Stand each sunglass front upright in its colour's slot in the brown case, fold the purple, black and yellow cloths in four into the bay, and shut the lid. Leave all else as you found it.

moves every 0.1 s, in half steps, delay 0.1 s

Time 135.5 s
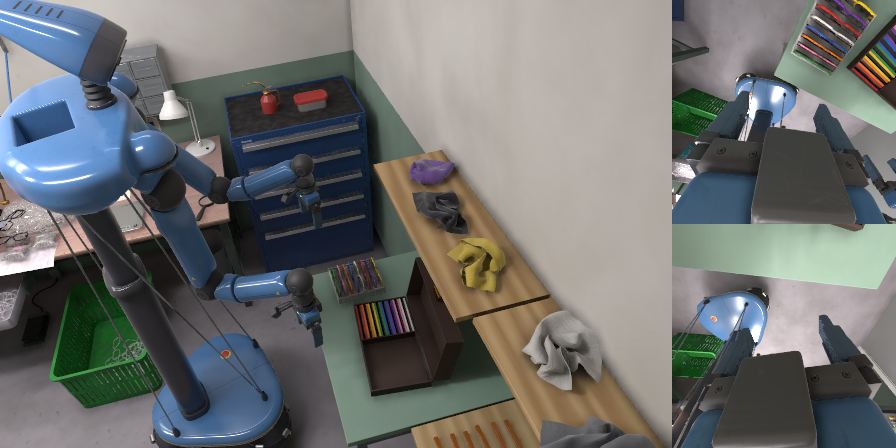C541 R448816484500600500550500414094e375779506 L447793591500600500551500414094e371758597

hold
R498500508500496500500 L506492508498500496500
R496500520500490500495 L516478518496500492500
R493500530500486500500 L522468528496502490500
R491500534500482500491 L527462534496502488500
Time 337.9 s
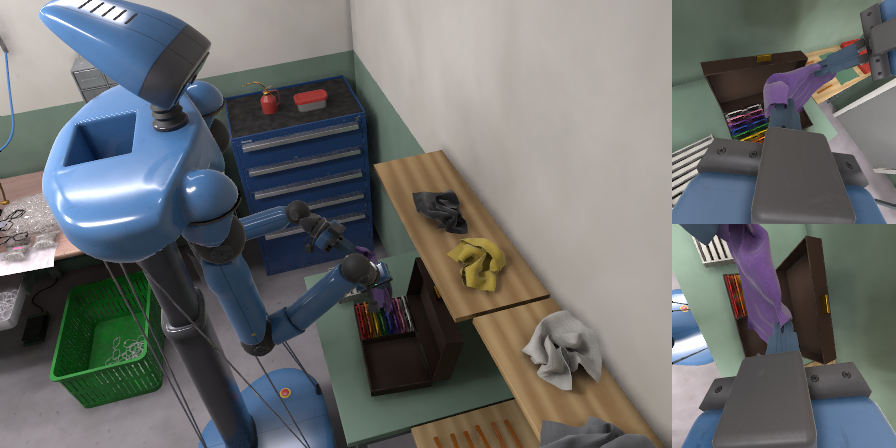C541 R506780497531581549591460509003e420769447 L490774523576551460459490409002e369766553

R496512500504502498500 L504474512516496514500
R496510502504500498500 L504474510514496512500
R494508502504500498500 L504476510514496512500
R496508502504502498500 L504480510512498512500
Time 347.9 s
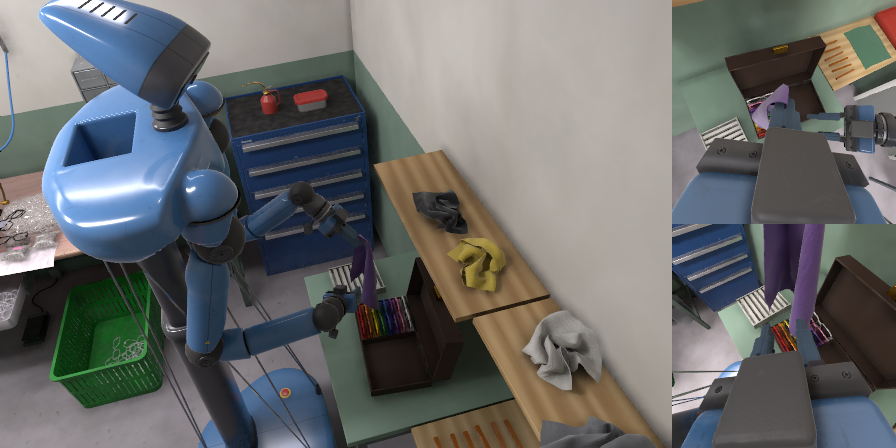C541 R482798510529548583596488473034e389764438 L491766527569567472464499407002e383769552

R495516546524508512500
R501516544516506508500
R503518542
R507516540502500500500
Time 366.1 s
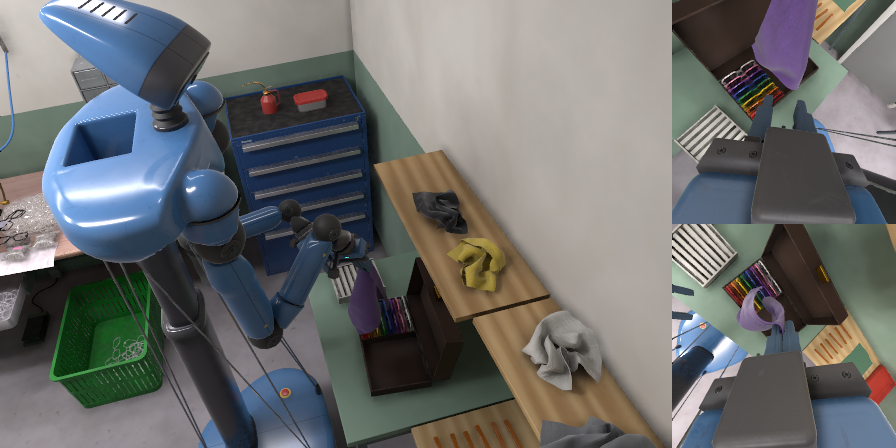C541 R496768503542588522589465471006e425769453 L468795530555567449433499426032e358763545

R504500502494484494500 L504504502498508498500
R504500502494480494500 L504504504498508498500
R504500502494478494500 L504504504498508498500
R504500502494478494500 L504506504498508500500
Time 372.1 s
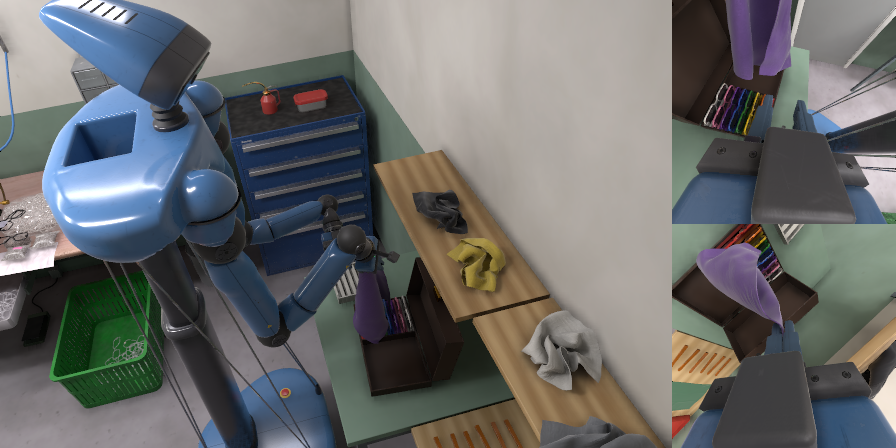C541 R504770506529587541517453587005e431768453 L475805537520553418403499476032e391769551

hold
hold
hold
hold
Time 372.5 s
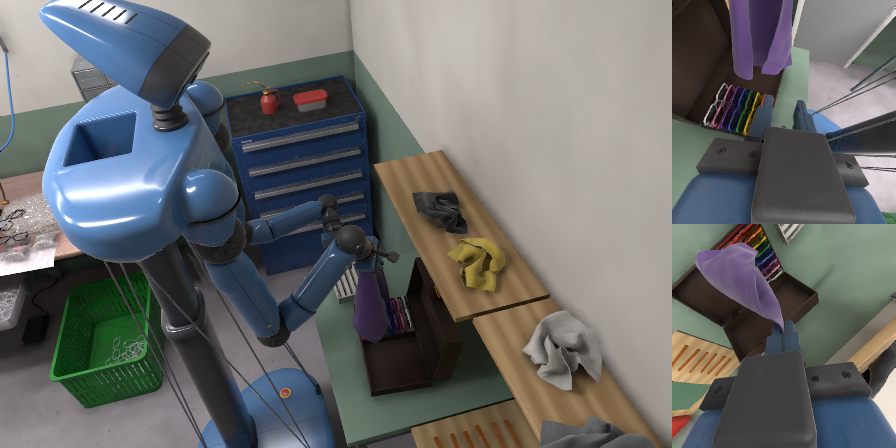C541 R504770506529587541517453587005e431768453 L475805537520553418403499476032e391769551

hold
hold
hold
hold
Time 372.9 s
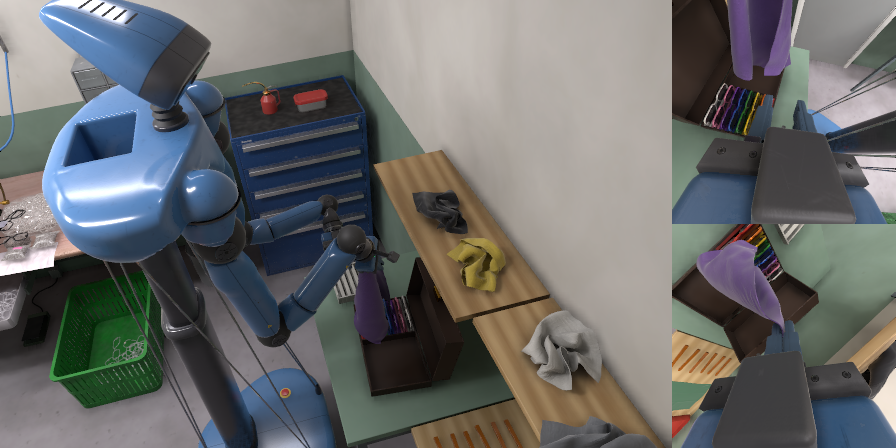C541 R504770506529587541517453587005e431768453 L475805537520553418403499476032e391769551

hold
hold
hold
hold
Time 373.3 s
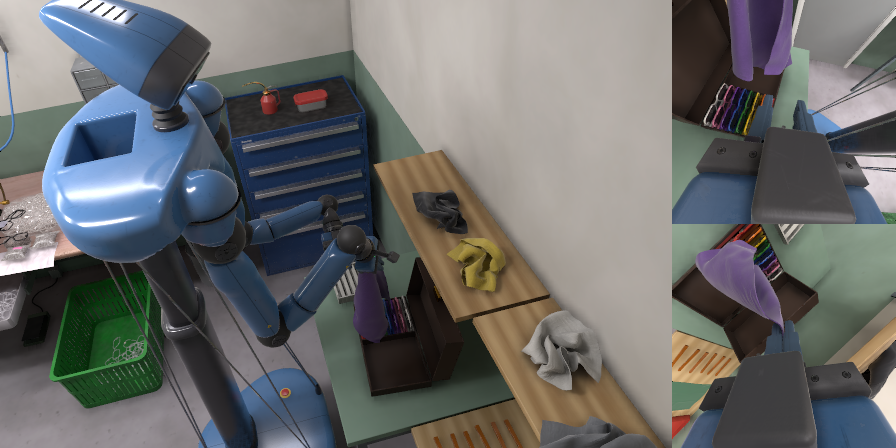C541 R504770506529587541517453587005e431768453 L475805537520553418403499476032e391769551

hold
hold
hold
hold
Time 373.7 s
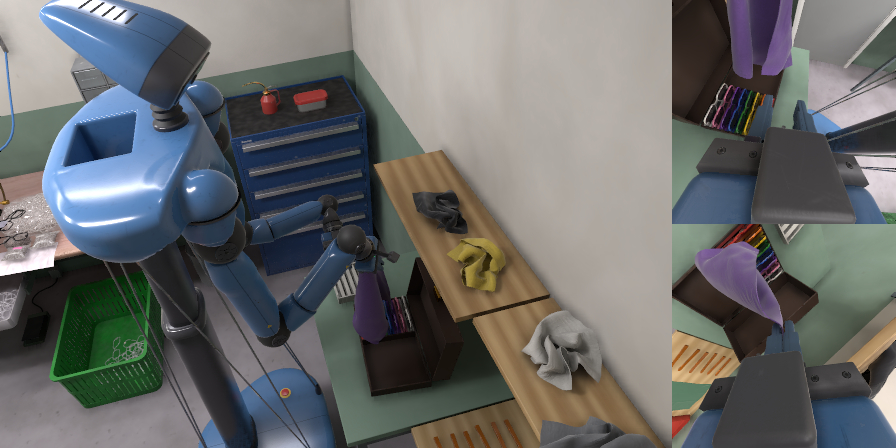C541 R504770506529587541517453587005e431768453 L475805537520553418403499476032e391769551

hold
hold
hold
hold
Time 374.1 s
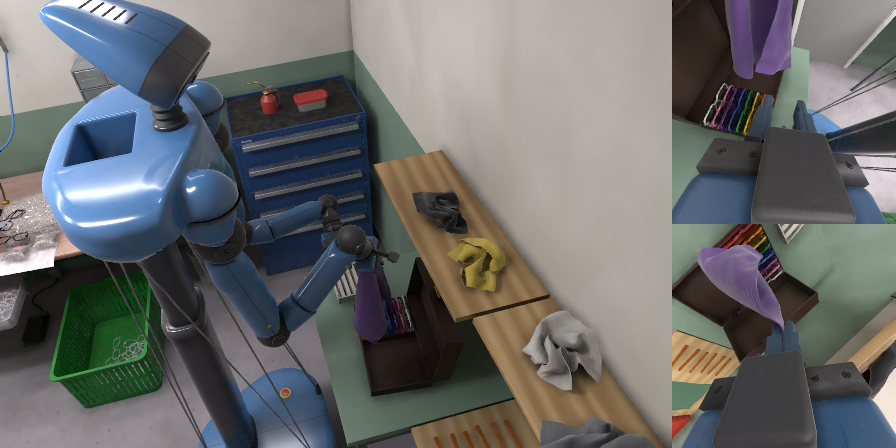C541 R504770506529587541517453587005e431768453 L475805537520553418403499476032e391769551

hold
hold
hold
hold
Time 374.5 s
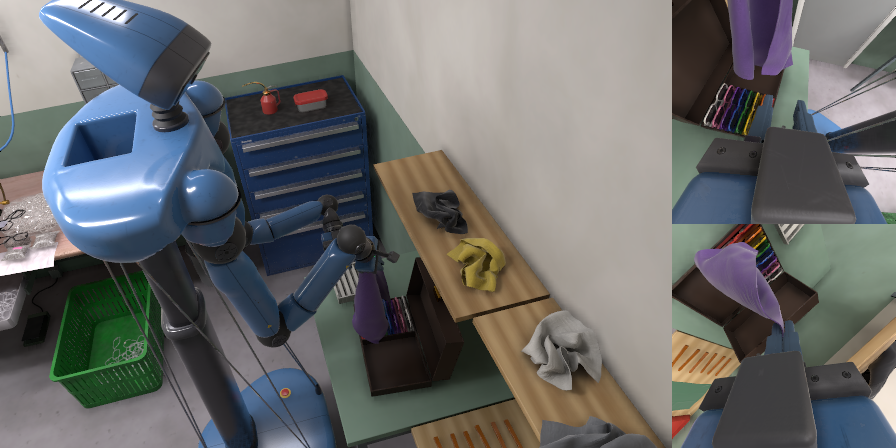C541 R504770506529587541517453587005e431768453 L475805537520553418403499476032e391769551

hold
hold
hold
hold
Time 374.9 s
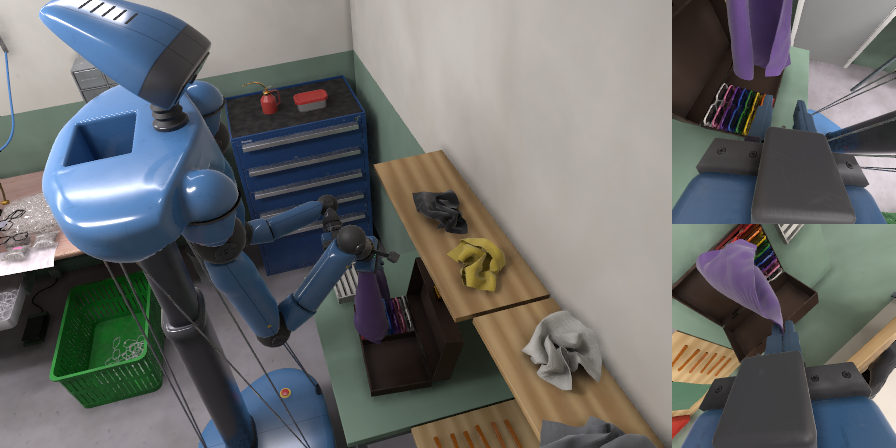C541 R504770506529587541517453587005e431768453 L475805537520553418403499476032e391769551

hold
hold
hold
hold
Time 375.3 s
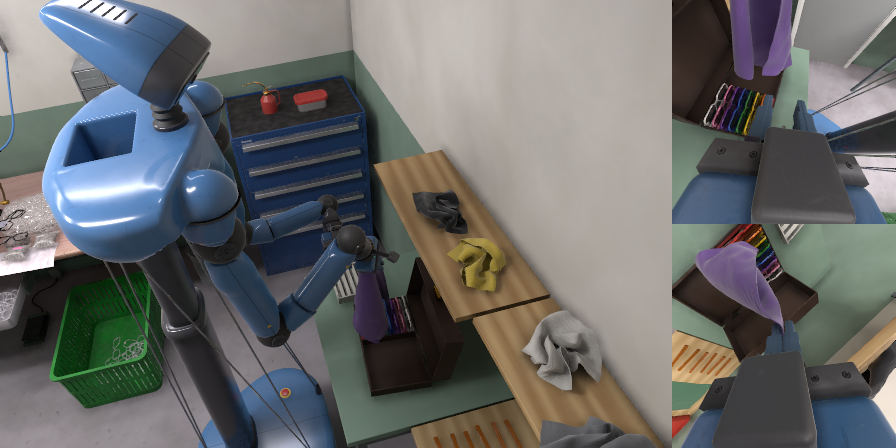C541 R504770506529587541517453587005e431768453 L475805537520553418403499476032e391769551

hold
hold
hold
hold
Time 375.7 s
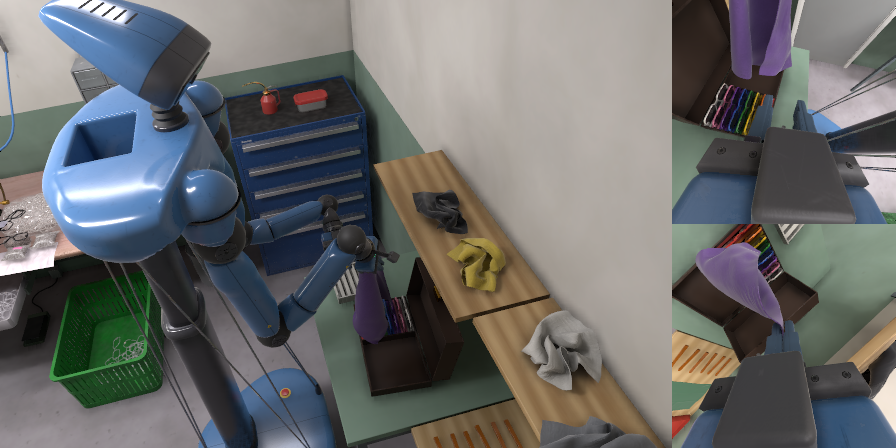C541 R504770506529587541517453587005e431768453 L475805537520553418403499476032e391769551

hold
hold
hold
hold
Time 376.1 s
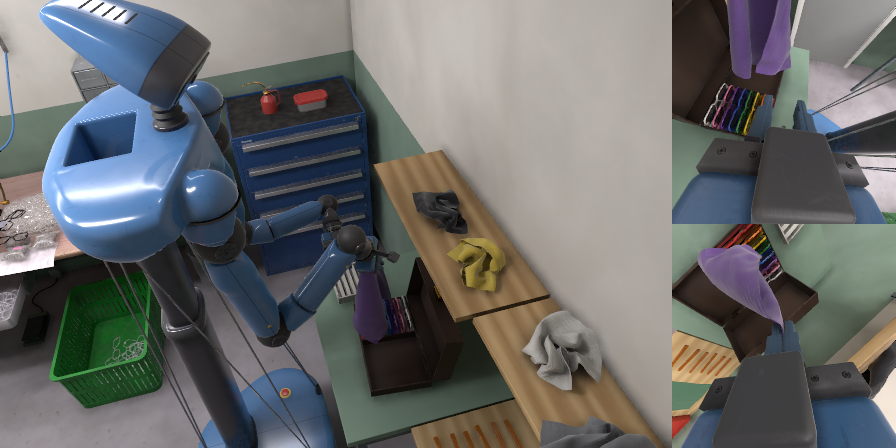C541 R504770506529587541517453587005e431768453 L475805537520553418403499476032e391769551

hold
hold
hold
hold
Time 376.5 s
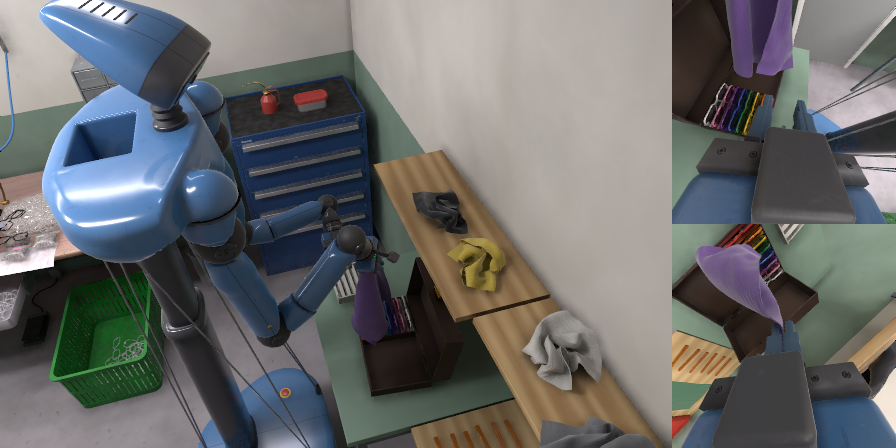C541 R504770506529587541517453587005e431768453 L475805537520553418403499476032e391769551

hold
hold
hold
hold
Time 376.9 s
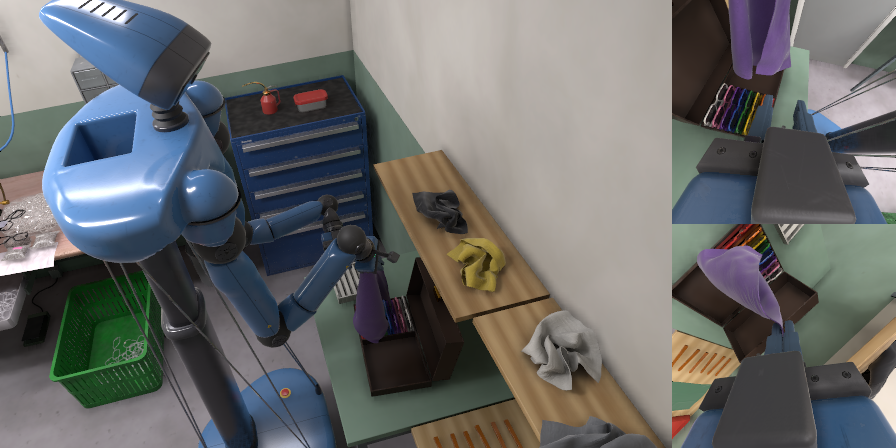C541 R504770506529587541517453587005e431768453 L475805537520553418403499476032e391769551

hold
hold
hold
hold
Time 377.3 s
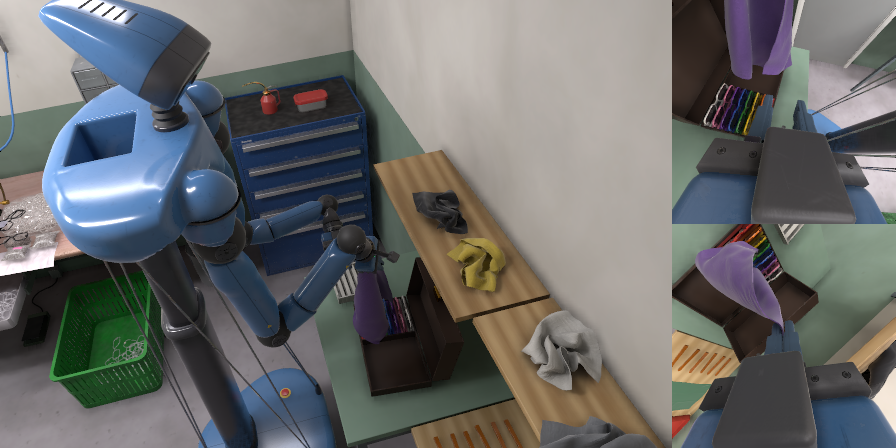C541 R504770506529586541517453587005e431768453 L475805537520553418403499476032e391769551

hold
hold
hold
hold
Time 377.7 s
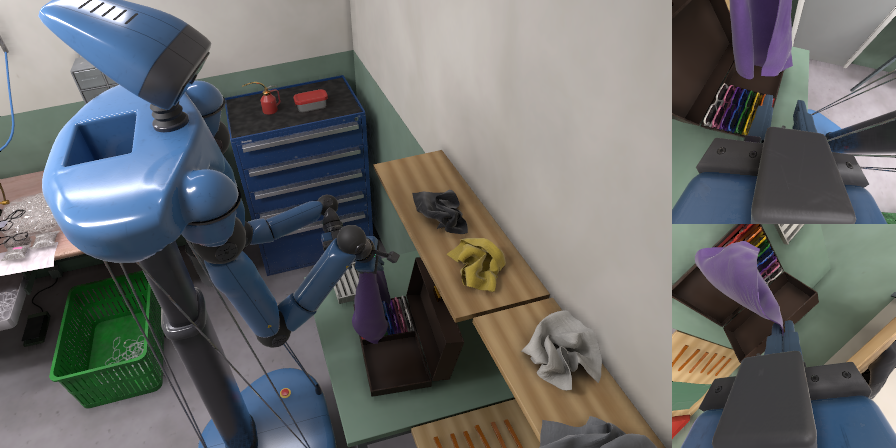C541 R504770506529587541517453587005e431768453 L475805537520553418403499476032e391769551

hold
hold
R500498502502500500500
hold
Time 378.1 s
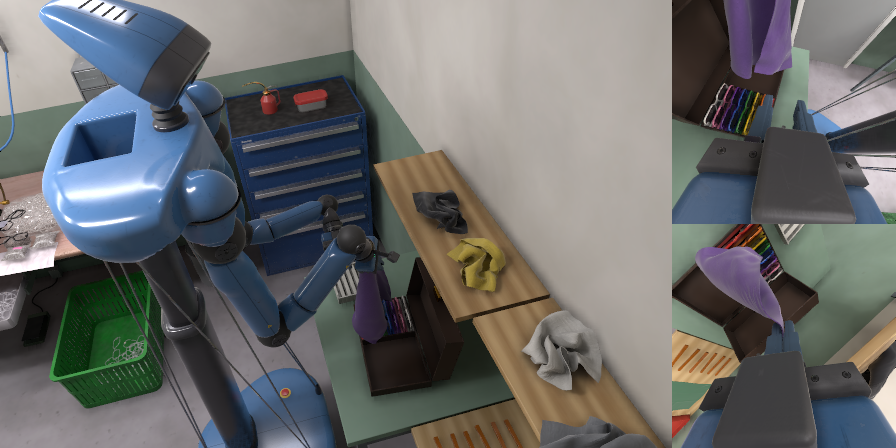C541 R504770506529587541517453587005e431768453 L475805537520553418403499476032e391769551

hold
hold
hold
hold
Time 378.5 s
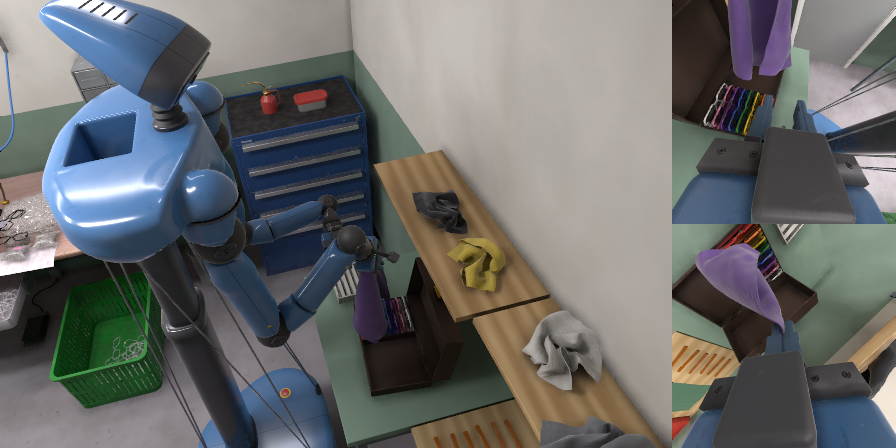C541 R504770507529586541517453586006e430768453 L475805537520553418403499476032e391769551

hold
hold
hold
hold
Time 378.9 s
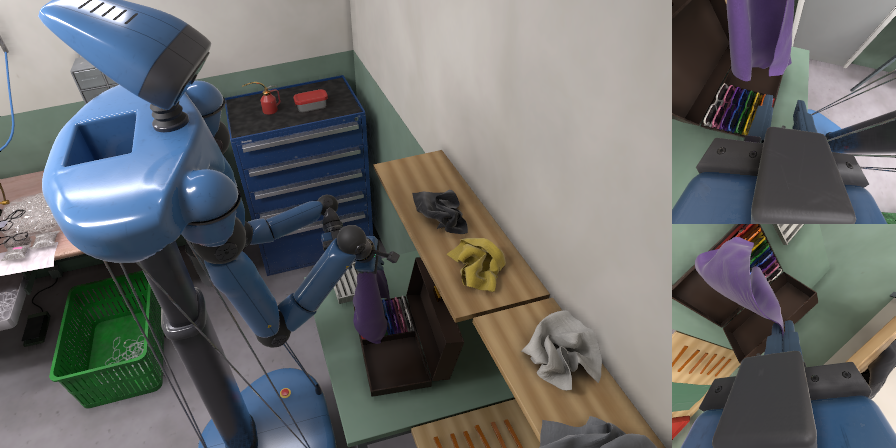C541 R504770507529586541517453586005e431768453 L475805537520553418403499476032e391769551

hold
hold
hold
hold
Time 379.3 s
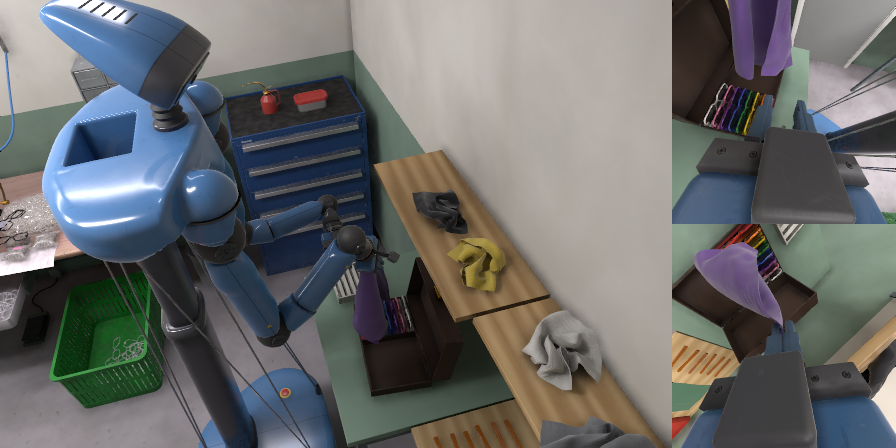C541 R504770507529586541517453587005e431768453 L475805537520553418403499476032e391769551

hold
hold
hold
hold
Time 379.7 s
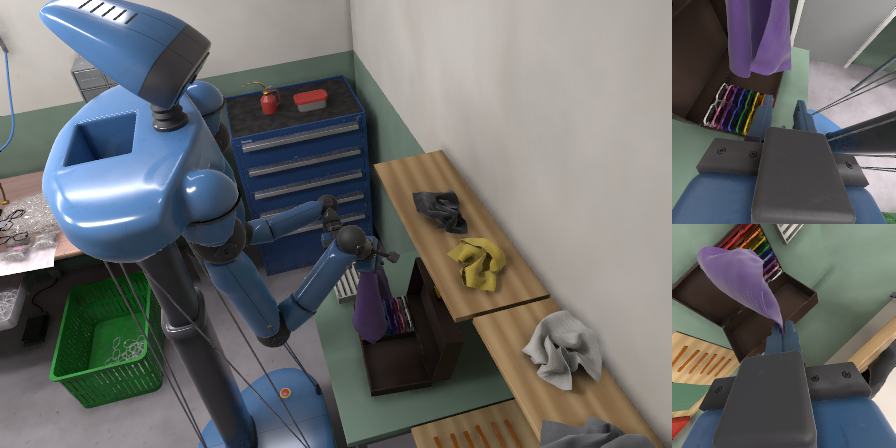C541 R504770506529586541517453586005e431768453 L475805537520553418403499476032e391769551

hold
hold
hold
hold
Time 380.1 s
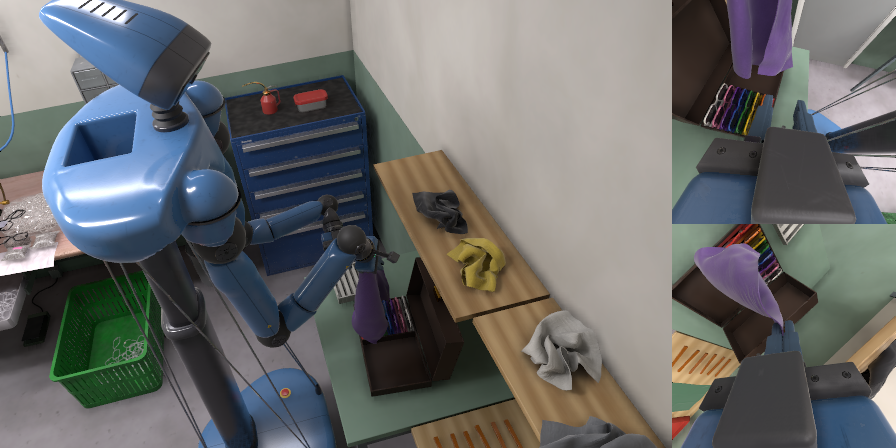C541 R504770507529586541517453586005e430768453 L475805537520553418403499476032e391769551

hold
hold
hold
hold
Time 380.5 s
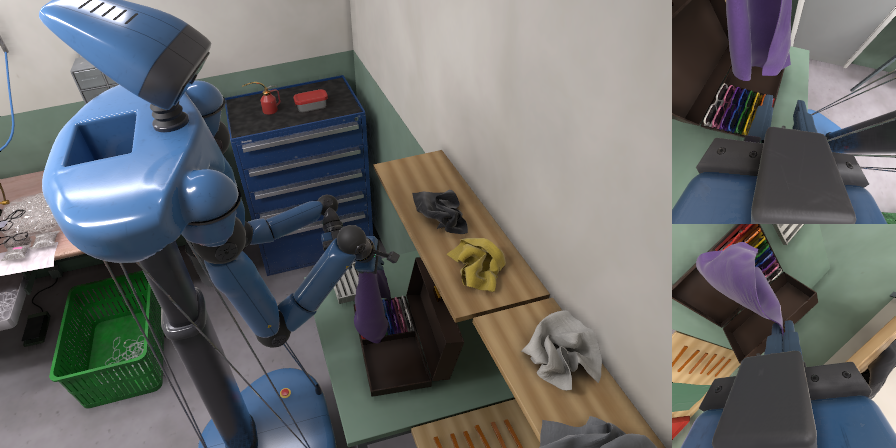C541 R504770507529586541517453586005e431768453 L475805537520553418403499476032e391769551

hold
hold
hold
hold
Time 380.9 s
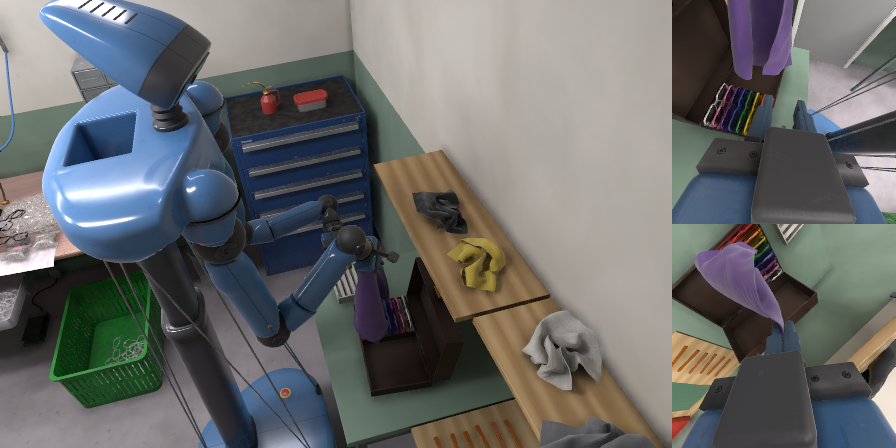C541 R504770507529586541517453586005e431768453 L475805537520553418403499476032e391769551

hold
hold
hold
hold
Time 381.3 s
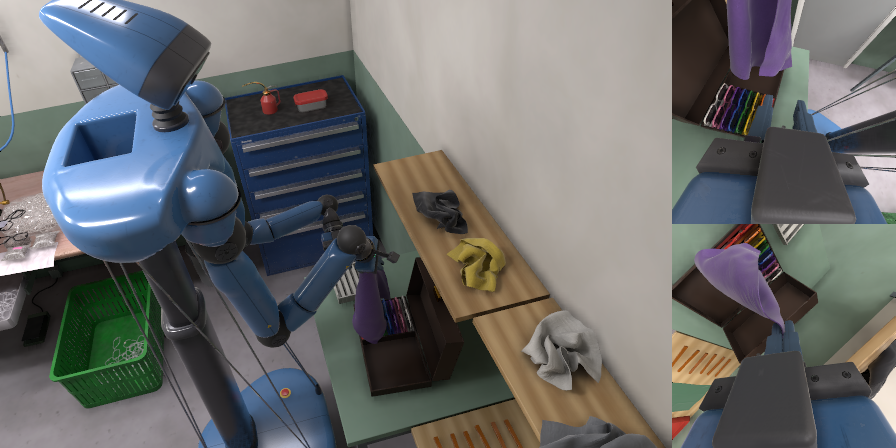C541 R504770507529586541517453586005e431768453 L475805537520553418403499476032e391769551

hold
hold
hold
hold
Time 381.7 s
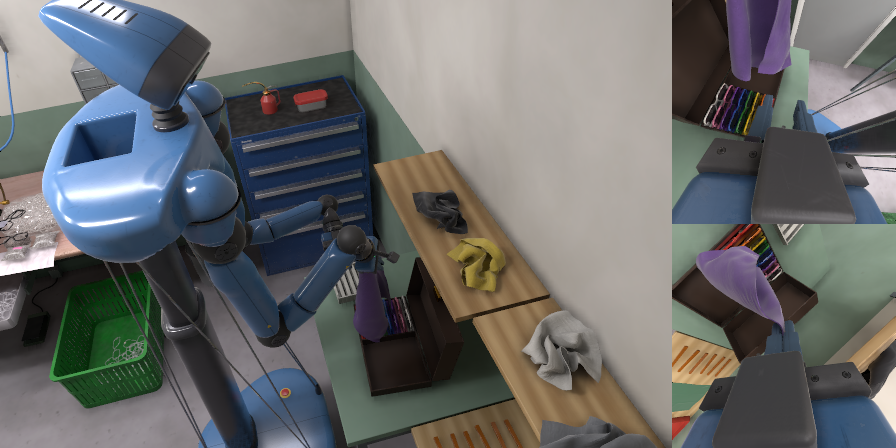C541 R504770506529586541517453586005e430768453 L475805537520553418403499476032e391769551

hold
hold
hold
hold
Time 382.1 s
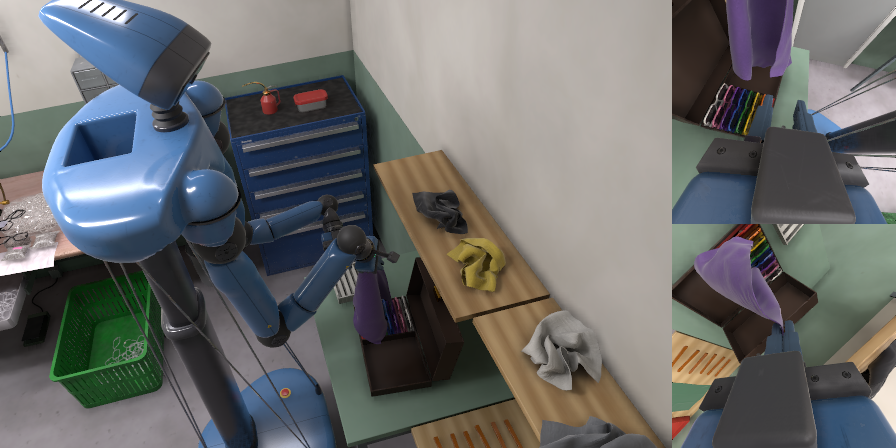C541 R504770507529586541517453586005e431768453 L475805537520553418403499476032e391769551

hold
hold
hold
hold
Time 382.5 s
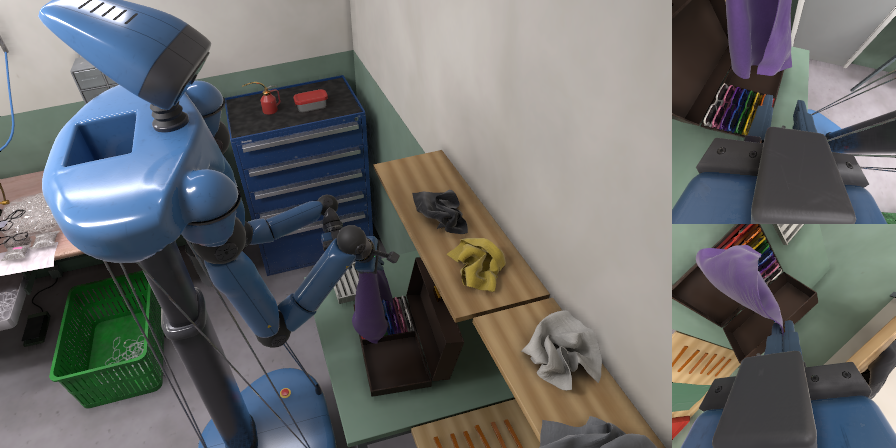C541 R504770506529586541517453586005e430768453 L475805537520553418403499476032e391769551

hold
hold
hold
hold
